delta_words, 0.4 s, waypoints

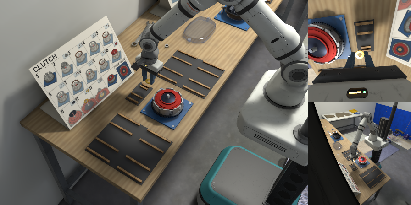R -4 1042 982, -1 100 1, -82 -1 57, 28. Base. Camera 1118, 1 77 63, 100 -2 0

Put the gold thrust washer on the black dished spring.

R right 56 up 29 near 65 ccw 16 close 28
